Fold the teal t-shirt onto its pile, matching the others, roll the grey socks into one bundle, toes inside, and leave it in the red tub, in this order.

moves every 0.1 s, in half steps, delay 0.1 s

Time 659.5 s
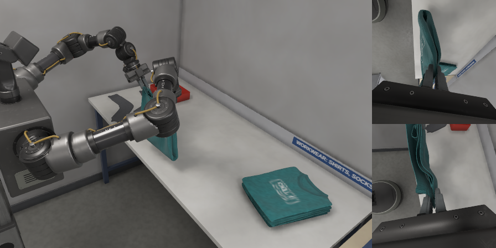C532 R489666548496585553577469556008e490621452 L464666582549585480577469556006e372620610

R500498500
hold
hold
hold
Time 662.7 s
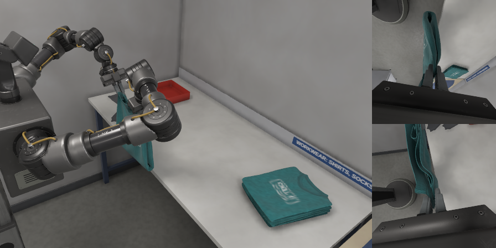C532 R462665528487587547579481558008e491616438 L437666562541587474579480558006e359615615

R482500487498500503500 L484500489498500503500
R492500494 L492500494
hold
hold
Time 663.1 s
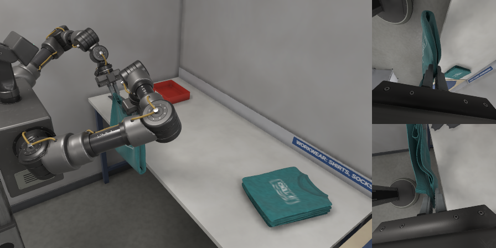C532 R457666525486588546580483558008e491615437 L432666559539588473579483558006e357615615

hold
hold
hold
hold
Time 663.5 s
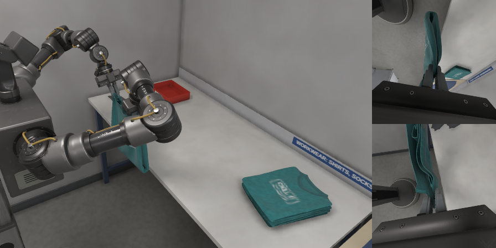C532 R457666525485588546580483558008e491615437 L432666559539588473579483558006e357615615

hold
hold
hold
B500500497
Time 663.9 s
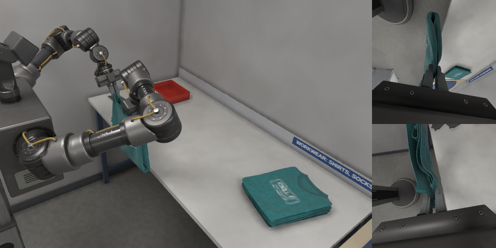C532 R457666525485588546580483558008e491615437 L432666559539588473579483558006e357615615

B500500489
B500500479
L502500497 B500500468
B500500457
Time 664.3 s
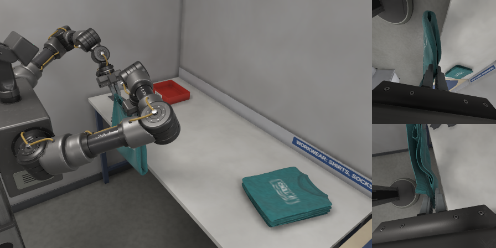C532 R459666522487588546581483556008e490615433 L435666557538588471581483556006e362615615

R502498494 L503498495 B500500448
B500500441
B500500435
B500500429
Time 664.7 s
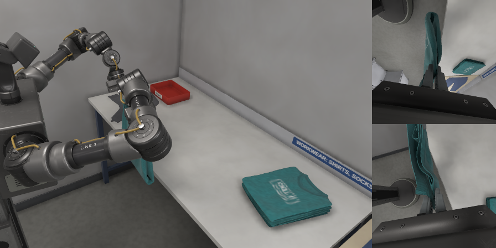C532 R466665504494588548589483543008e483615412 L447666543534588466589483543006e384615611

R500500497 L498500499 B500500424
L500500497500502500500 B500500421
R500500497500502500500 B500500420
B500500421
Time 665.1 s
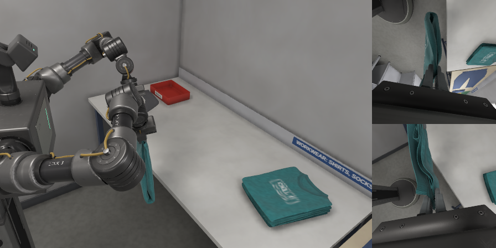C532 R470666477505588548596483522008e466616383 L461666519525588459596483522006e415615600

B500500421
B500500425
B500500429
B500500436
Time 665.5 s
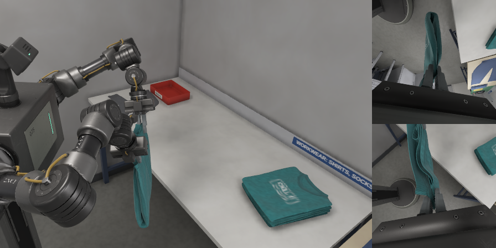C532 R469666448516588545599483498008e443615358 L469666491514588455599483498006e444615581

B500500442
B500500451
L499498504 B500500461
R499498504 B500500470
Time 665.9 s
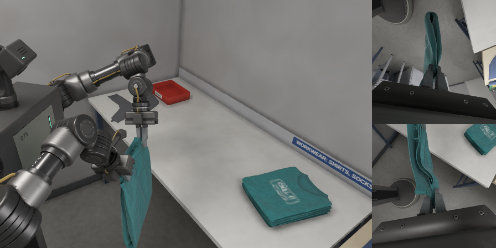C532 R463666427524588542597483481008e422615344 L471666469506588453597483481006e462615562

B500500481
R502500504 L499500504 B500500491
R502500504 B504500498
B512500501
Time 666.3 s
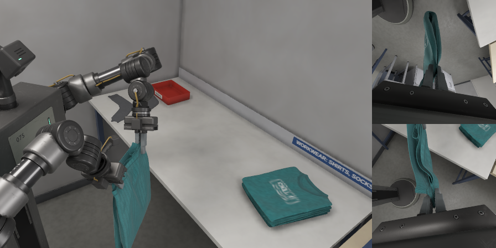C532 R460666420526588540595483475008e414615339 L471665462503588453595483475006e467615555

R503500500500500500500 B522500501
B531500501
B540500500
B549500500
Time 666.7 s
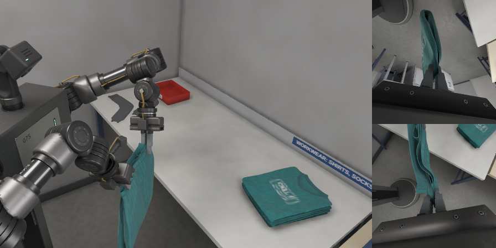C532 R468665419527588540595482475008e422615338 L478665460504588452595482475006e475615553

B556500500
R504500501 B560500501
B564500501
L500500500500500500500 B568500500
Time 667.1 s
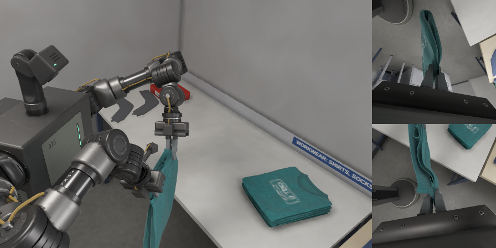C532 R491666413526588540595483475008e445615332 L502666454503588452595483475006e498615548

R500500500500500500500 B569500500
B566500500
B564500501
B561500501
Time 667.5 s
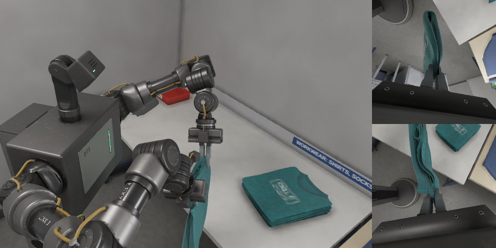C532 R520666406526588540595483475008e474615325 L531666447503588452595483475006e527615541

B556500500
B551500500
L497498500 B543500500
B534500500
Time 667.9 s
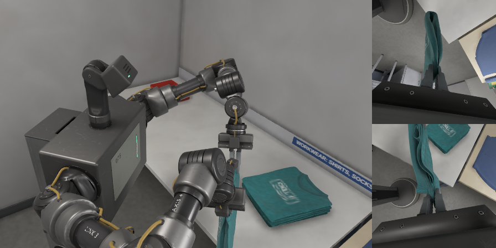C532 R544666400526588540595483476008e498615319 L555666441503588452595483475006e550615535

B524500500
B515500500
B506500502
B504500509
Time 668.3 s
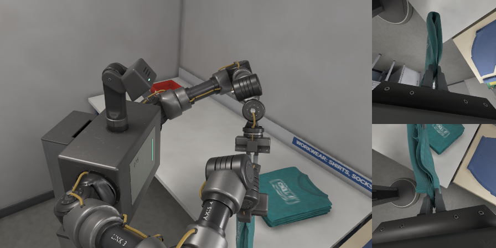C532 R556666397526588540596483476008e509615316 L566666439503588452595483475006e561615532

B509500522
R503500502e497492500 B517501536
L509504504 B523501548
B527501557
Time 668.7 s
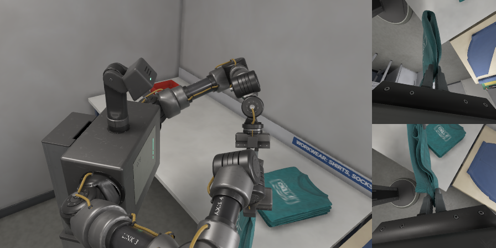C532 R560665403524588542597482482008e521615320 L568665445507588453597482481006e560615538

L504502505 B531502565
R498498503 B534502571
B535502574
L500500503500498500500 B535503575
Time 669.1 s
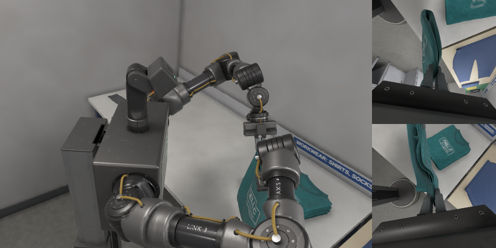C532 R581666425515588546599483500008e556614335 L581666467515588455599483500006e553615557

R500500503500498500500 L500500503 B535503573
B533502566
B529502559
R496498495 B524501551
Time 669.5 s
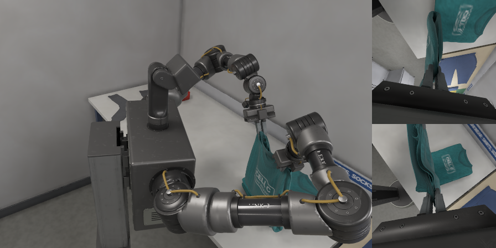C532 R597666454505588548596483522008e593614360 L588666495525588459596483522006e541615576

B519501539
L496498495 B513501527
B506501513
R497498493 L499498494
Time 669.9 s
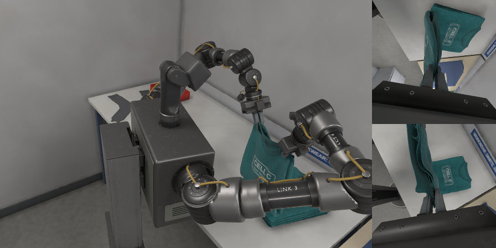C532 R604666471499588548592483534008e611615377 L589666511530588463593483534006e533615586

hold
hold
hold
R502500504
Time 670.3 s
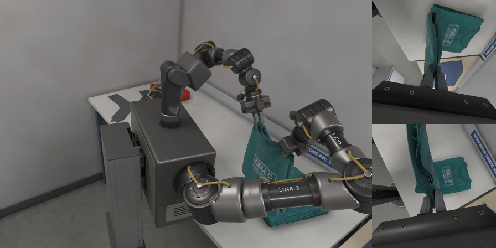C532 R603665471499588548592483534008e611615378 L589665511530588463592483534006e533615586

hold
hold
L500498497
hold
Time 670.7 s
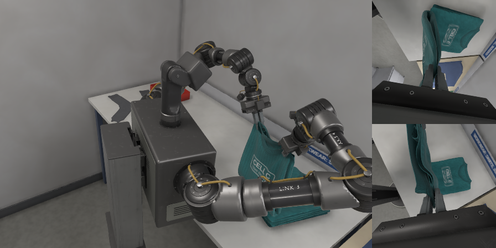C532 R604666471499588548592483534008e611615378 L589666511530588463592483534006e533615586

hold
B500500500
hold
hold
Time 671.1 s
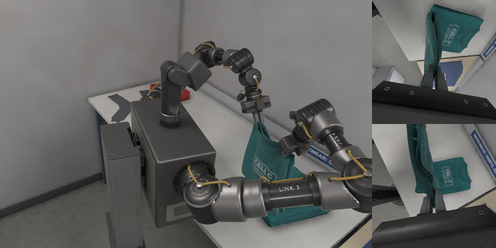C532 R604666471499588548592483534008e611615378 L589666511530588463592483534006e533615586

hold
hold
hold
hold
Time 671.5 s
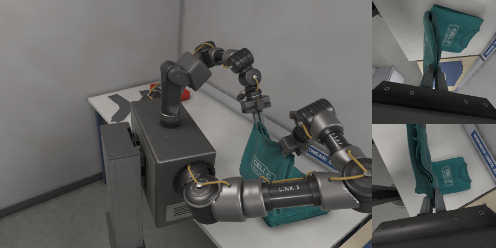C532 R604666471499588548592483534008e611615378 L589665511530588463592483534006e533615586

hold
hold
hold
hold
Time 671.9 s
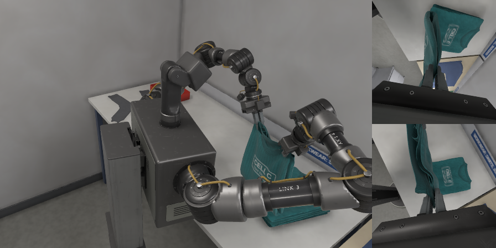C532 R604666471499588548592483534008e611615378 L589666511530588463592483534006e533615586

hold
hold
hold
hold
